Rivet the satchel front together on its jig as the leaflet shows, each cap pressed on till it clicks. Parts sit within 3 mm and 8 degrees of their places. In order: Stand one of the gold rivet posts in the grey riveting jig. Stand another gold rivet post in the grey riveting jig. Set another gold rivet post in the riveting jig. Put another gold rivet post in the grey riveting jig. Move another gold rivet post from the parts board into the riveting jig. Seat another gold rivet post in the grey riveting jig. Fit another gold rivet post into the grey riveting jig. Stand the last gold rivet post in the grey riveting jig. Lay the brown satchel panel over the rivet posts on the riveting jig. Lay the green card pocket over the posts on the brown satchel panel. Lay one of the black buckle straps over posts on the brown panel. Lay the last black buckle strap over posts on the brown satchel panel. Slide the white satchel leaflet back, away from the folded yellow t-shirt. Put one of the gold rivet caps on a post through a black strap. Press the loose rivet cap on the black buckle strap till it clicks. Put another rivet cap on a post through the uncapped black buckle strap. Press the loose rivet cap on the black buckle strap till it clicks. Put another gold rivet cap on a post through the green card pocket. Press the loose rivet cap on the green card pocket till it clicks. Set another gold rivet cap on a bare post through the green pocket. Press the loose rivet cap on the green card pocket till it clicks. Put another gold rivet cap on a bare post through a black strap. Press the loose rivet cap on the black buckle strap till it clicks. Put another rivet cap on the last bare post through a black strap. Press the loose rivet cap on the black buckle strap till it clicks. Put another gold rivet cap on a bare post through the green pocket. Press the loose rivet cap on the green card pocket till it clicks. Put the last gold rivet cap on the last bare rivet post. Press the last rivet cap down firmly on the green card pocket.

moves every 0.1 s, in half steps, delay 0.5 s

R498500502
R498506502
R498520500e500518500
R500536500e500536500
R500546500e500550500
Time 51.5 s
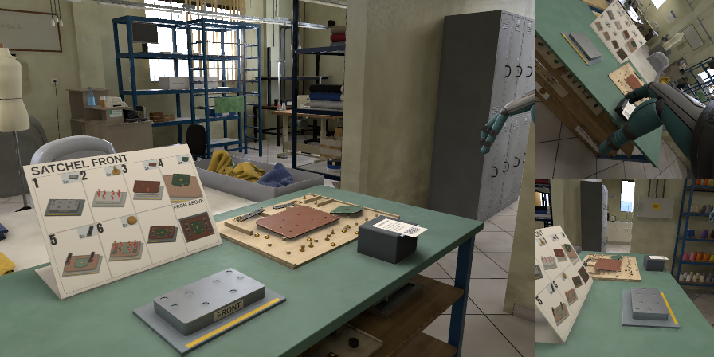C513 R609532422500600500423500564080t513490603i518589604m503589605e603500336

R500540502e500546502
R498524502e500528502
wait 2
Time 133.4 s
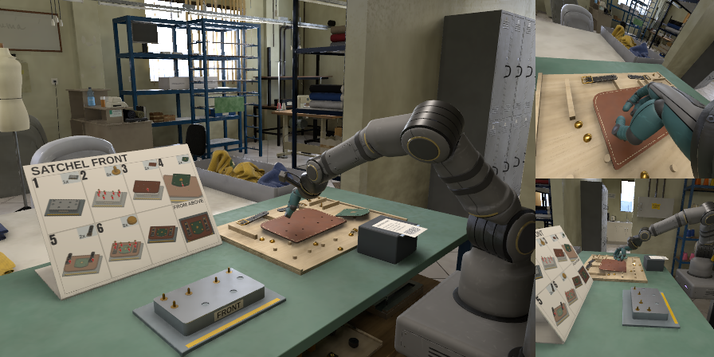C513 R516595521458590508513497599004t515527591i515552591m506536562e573525429

R560500614502526494500
R562498614502526496500
R562500614502526496500
R562502612502526496500
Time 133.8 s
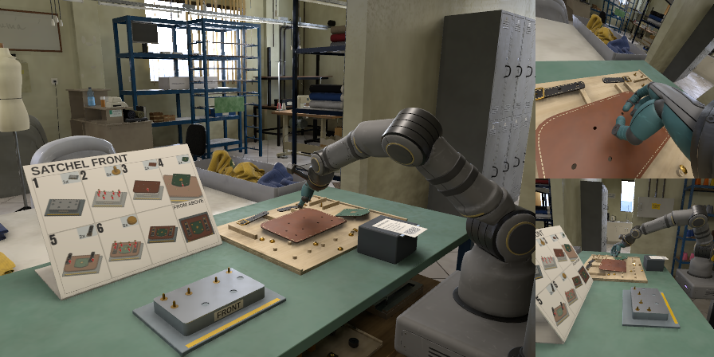C513 R527594541463592515529497596004t515527591i515552591m506536562e568529440

R558508608500524496500
R551528593500518496500
R539550571500512498500
R525556546
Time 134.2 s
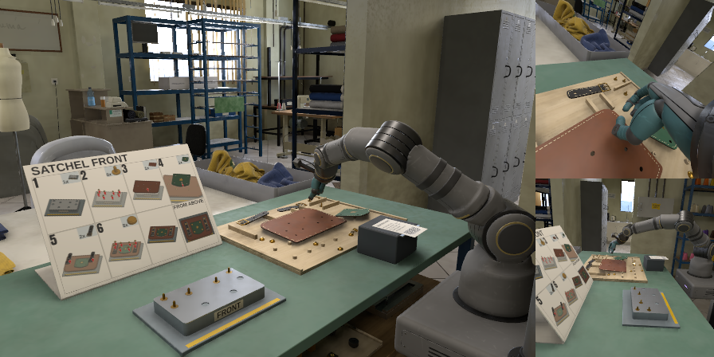C513 R540594564470593521546495589004t515527591i515552591m506536562e565539458

R516544527502502500500
R507524514
hold
hold
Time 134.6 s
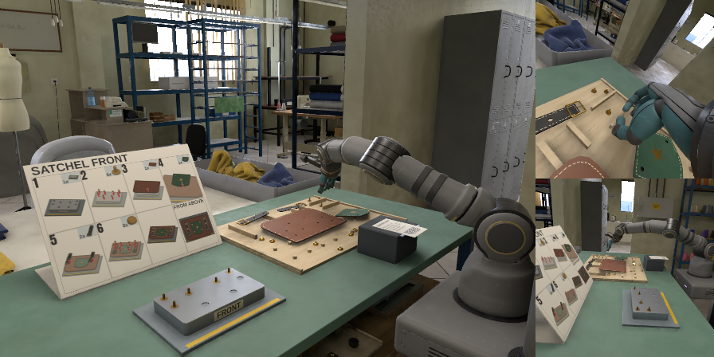C513 R549596581475594524557494582004t515527591i515552591m506536562e567547471

R502500500
hold
hold
hold
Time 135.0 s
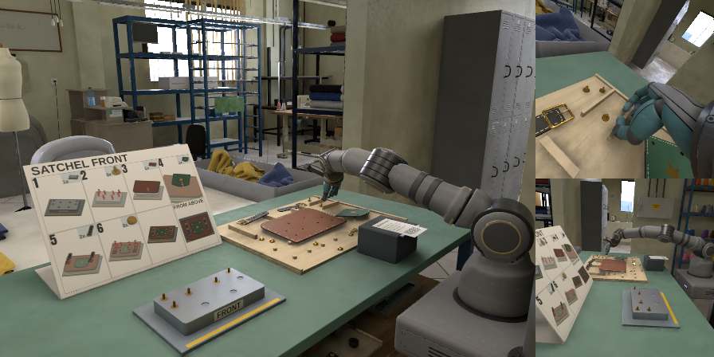C513 R553605587476594525559493581004t515527591i515552591m506536562e569554477

R500498500
hold
R500498498
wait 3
R490506507
R481514513
R475526516
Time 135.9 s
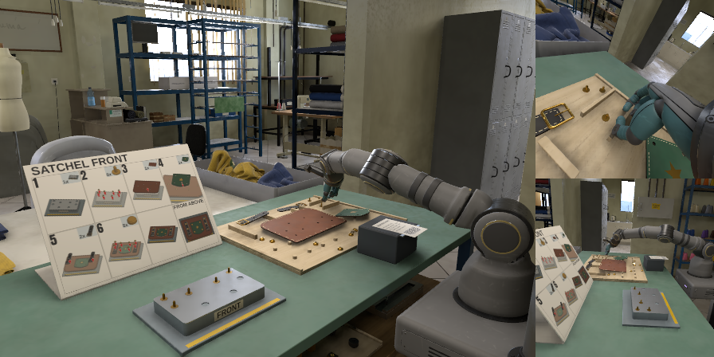C513 R553605587476594525559493581004t515527591i515552591m506536562e568554477

R477530516
R487526509
R494518504
hold
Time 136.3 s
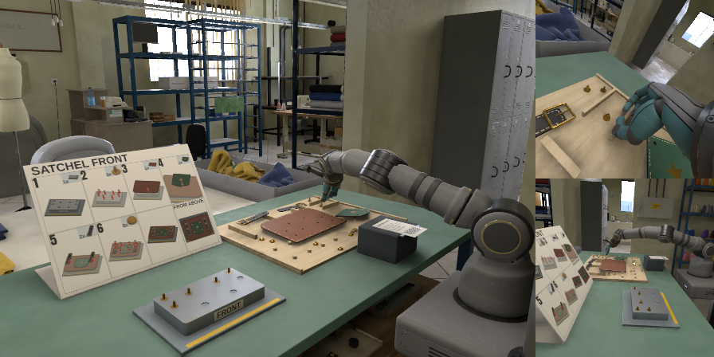C513 R552605588476594525559493581004t515527591i515552591m506536562e568554477

hold
hold
hold
hold
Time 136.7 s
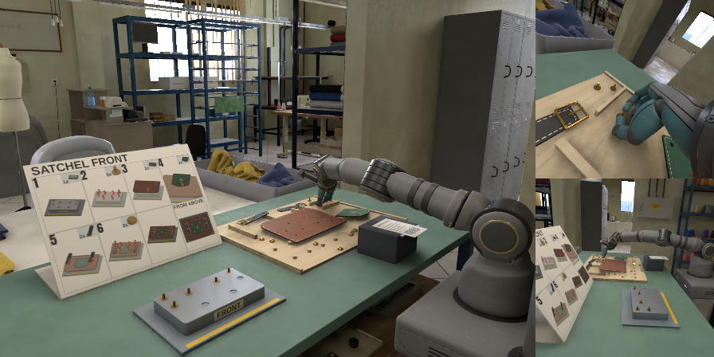C513 R548610590476594525559493581004t515527591i515552591m506536562e570560481

hold
hold
R500500502
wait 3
Rt500503500i500498500
Rt500505500i500496500
R500500500i500496500
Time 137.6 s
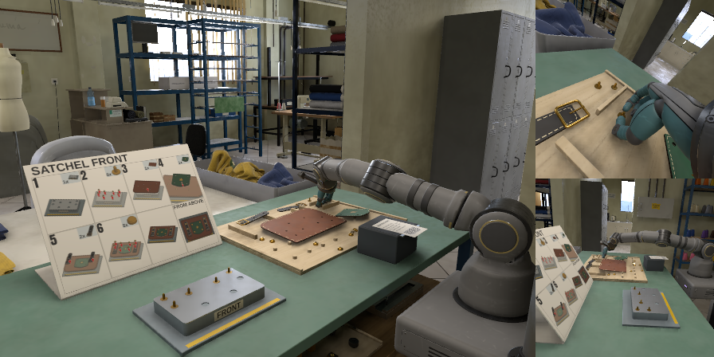C513 R548611590476594525559493581004t515527591i515552591m506536562e570561481

Rt500504500i501495500
Ri501495500
Rt499500500i500497500
Rt500500499i500499499
Rt500501498m500500498
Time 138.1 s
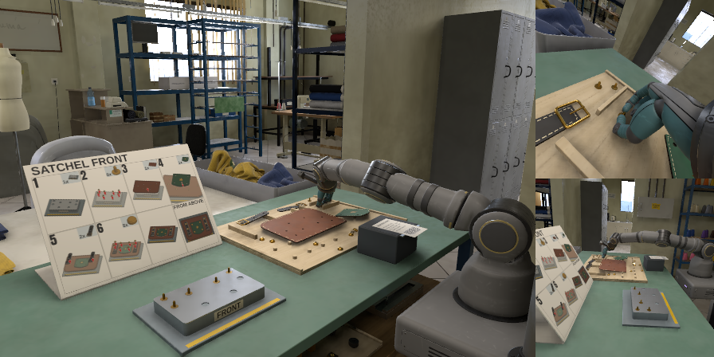C513 R548611590476594525559493581000t515530591i515549591m506536562e570561482

Rt501504498i501498498m500500497
hold
Rt500503499m500500497
hold
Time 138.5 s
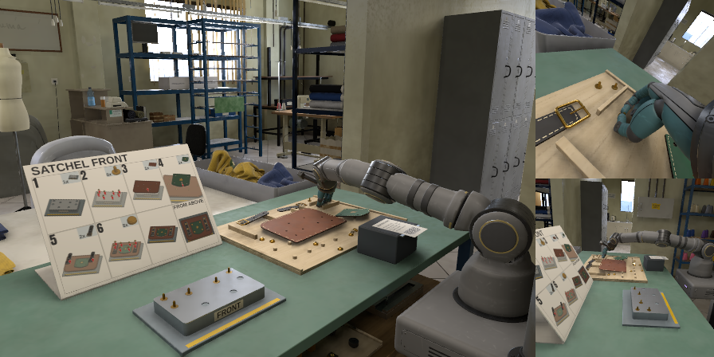C513 R548611590476594525559493581000t515531591i516546592m506536562e570561482

hold
R500484500m500501499
R500466496
R495434484
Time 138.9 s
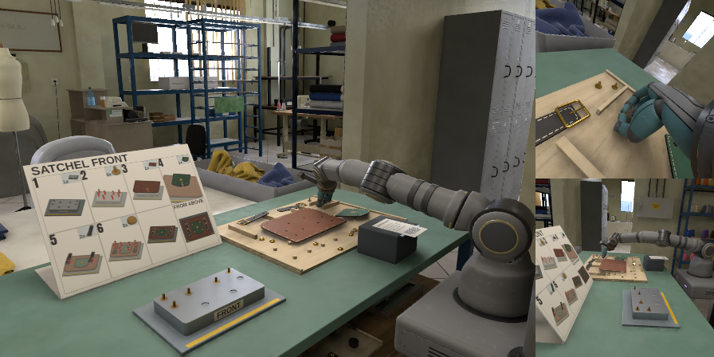C513 R548611590476594525559493581000t515532590i516546591m506536559e570561482

R488416467500498500500
R473420438500494500500e471440434
R462444413500490500500
R454470393500486500500
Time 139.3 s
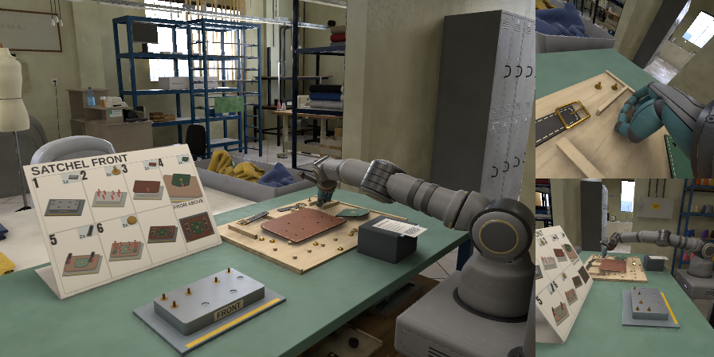C513 R548609590476594525559493581000t515532590i516546591m506537557e570560481

R452488383500484500500
R449498379498482500500
R449500379498482498500
R449500381498482498500
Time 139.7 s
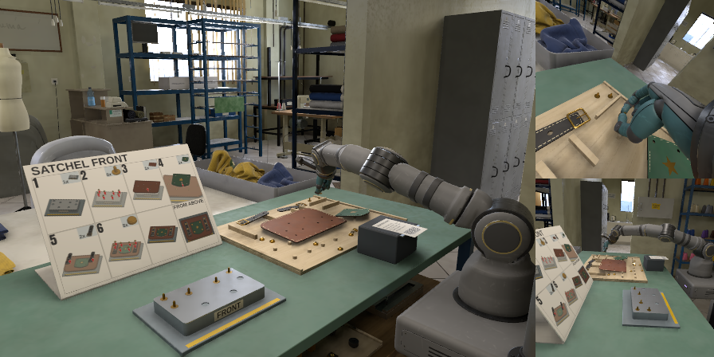C513 R544596581475594525556493582000t515532590i516546591m506537557e566550471

R449502381500482498500
R449502381500482500500
R447500381500482500500t502502499
R449500381498482500500
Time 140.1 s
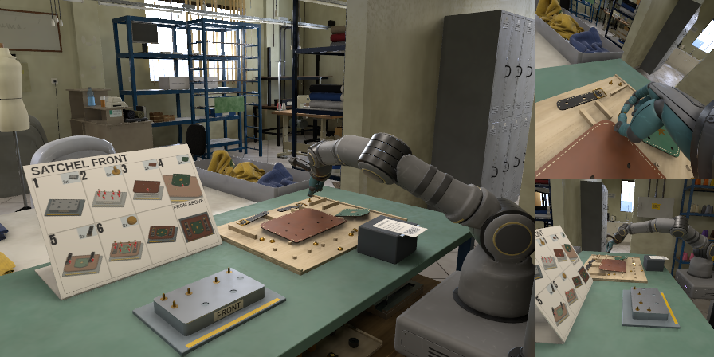C513 R536594562472593523548493587000t514532590i516546591m506537557e562542456

R449500381498482498500
R450500383498482498500
R450500383500482500500e522504420
R450500383500482500500
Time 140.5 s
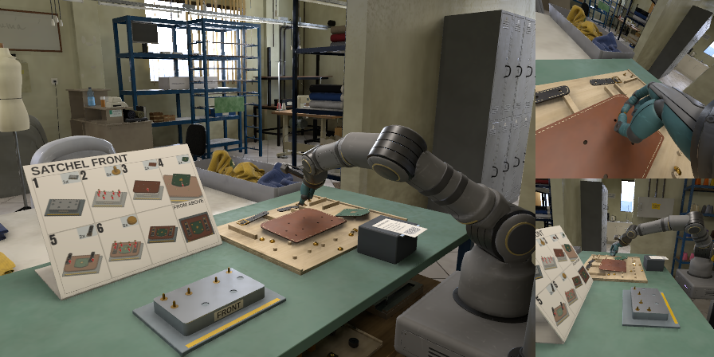C513 R527594541470593520538492592000t515532590i516546591m506537557e563536438

R449500381498482500500
R448498383498482500500
R450500383498482500500
R450500383500482500500
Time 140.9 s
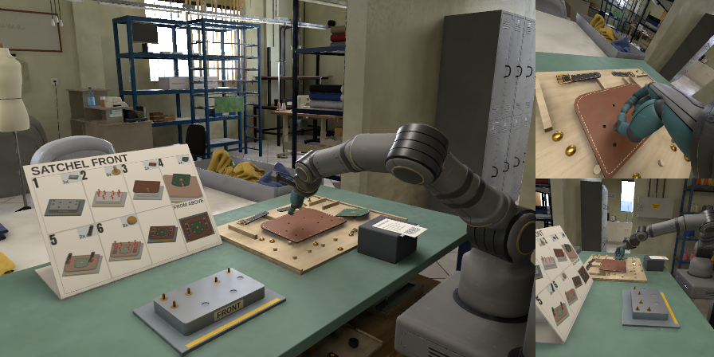C513 R517594519469594516528493596000t516532590i516546591m506537557e567534423

R450500383500482500500
R450500383500482500500
R450500385498482500500
R450500383498482500500
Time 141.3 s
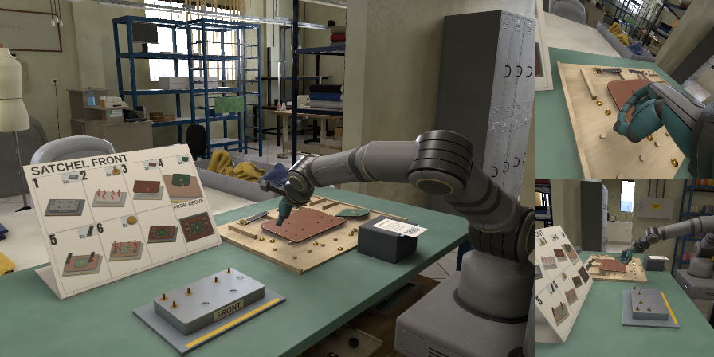C513 R508594498467594512517493598000t516532590i516546591m506537557e571535410

R450502385498482498500
R452514393500484498500
R459528409500488500500
R471534434
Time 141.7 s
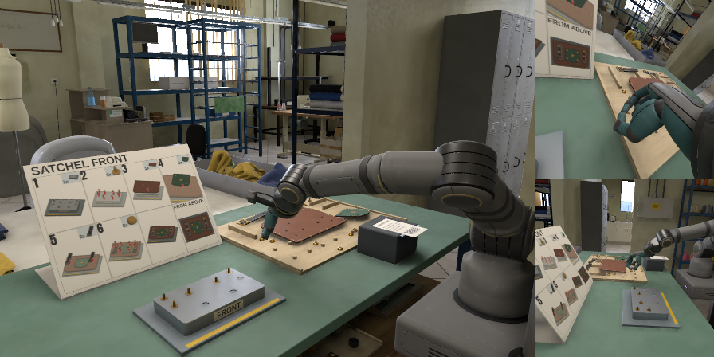C513 R497594474466594509504492600000t516532590i516546591m506537557e577538399

R483532459
R493520482
hold
R500502502
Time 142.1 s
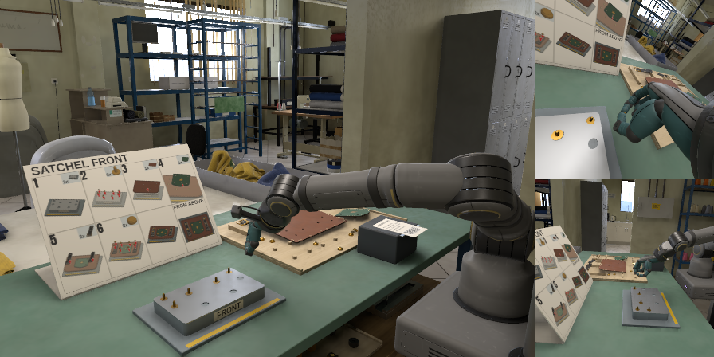C513 R490596456466594505495493600000t516532590i516546591m506537557e579541395

hold
hold
hold
hold
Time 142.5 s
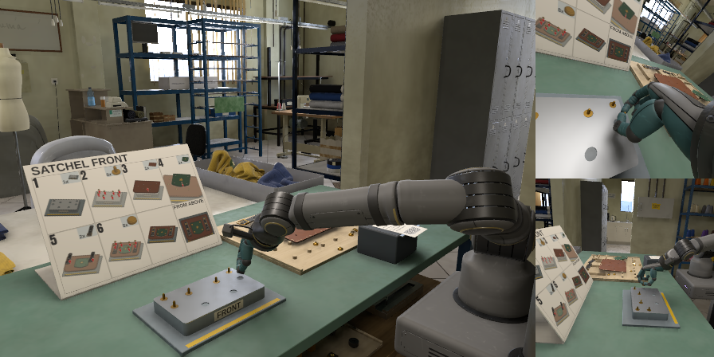C513 R487601448465594505494493600000t516532590i516546591m506537557e579545392

hold
hold
R500500504
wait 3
R504508500
R506516500
R506520500t500502500
R504516500
R502512502
R500508502
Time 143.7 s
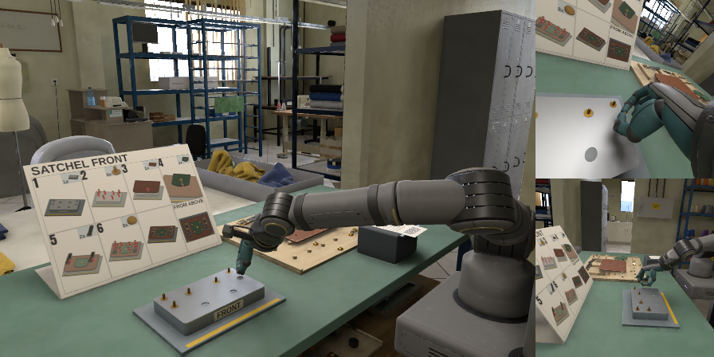C513 R486601449465594504494493600000t516532590i516546591m506537557e579545392

R498504502
R496502502i500498500
R494502500
R492502503
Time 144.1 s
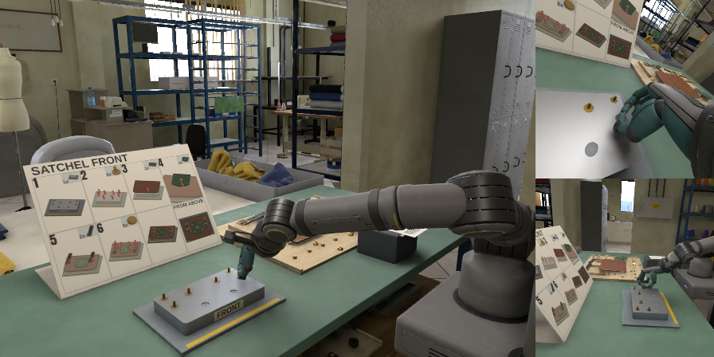C513 R487604448465594505494493600000t516532590i516546591m506537557e579546391

hold
hold
Rt499502499i500498499
hold
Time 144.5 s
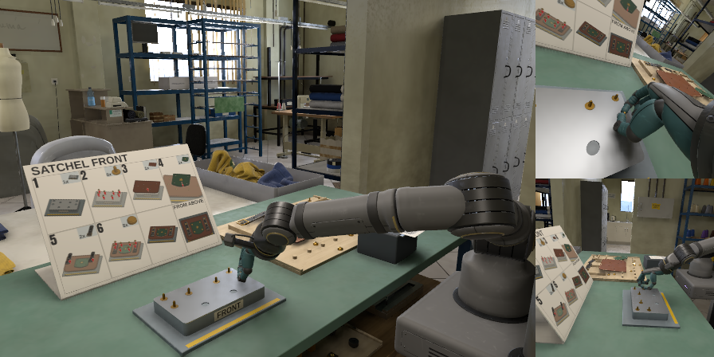C513 R487605448465594505494493600000t516532591i516546591m506537557e578547391

hold
hold
Rt500499500i500501500m500500501
Rt499496500i499504500m500499503
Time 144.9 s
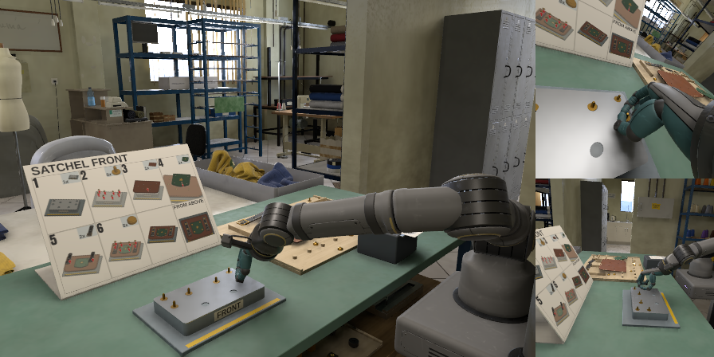C513 R486606448465594504494493600000t516533590i516545591m506537557e578548392

Rt500494501i499507501m500499504
Rt500494501m500500504
Rm500500502
Rt500497500i500502500m500500502
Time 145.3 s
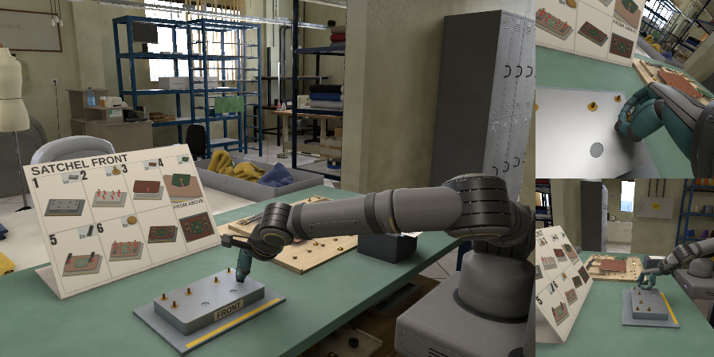C513 R486605448465594504494493600000t515534590i516544591m506537557e578548392

Rt500497500
hold
R500492502
R502484502t499499501
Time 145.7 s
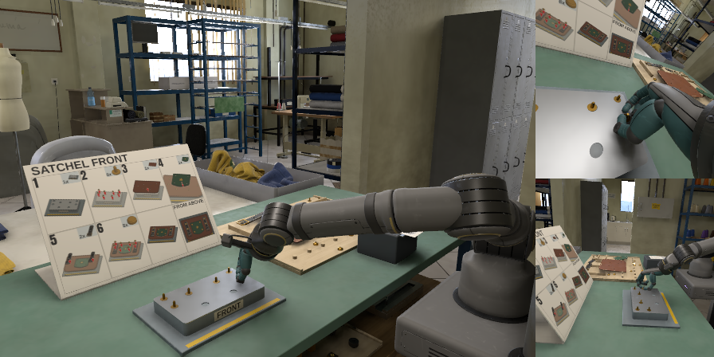C513 R486605448465594504494493600002t515529590i515551592m506537561e578548392

R512472501
R528466504t500501500
R536468503
R534476506
R520488503
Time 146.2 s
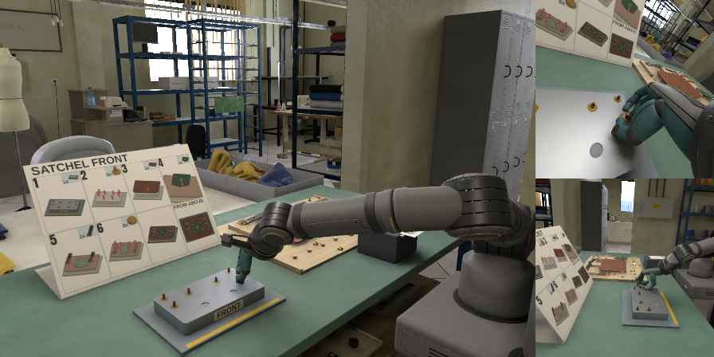C513 R486605448465594504494493600006t515526590i515552592m506536563e578547392

R510494503
hold
hold
hold
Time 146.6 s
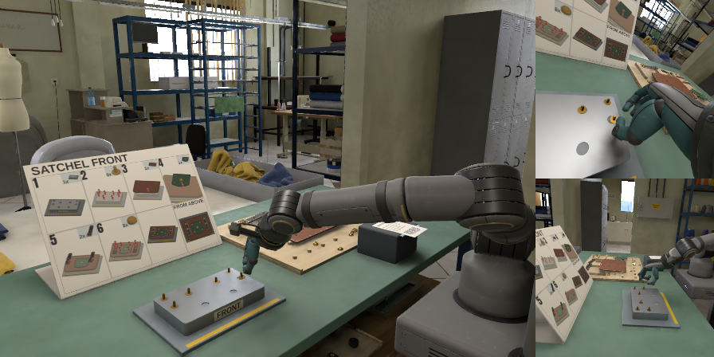C513 R490599449465594504493493600005t515526590i515552592m506536563e581544391

hold
hold
hold
hold
hold
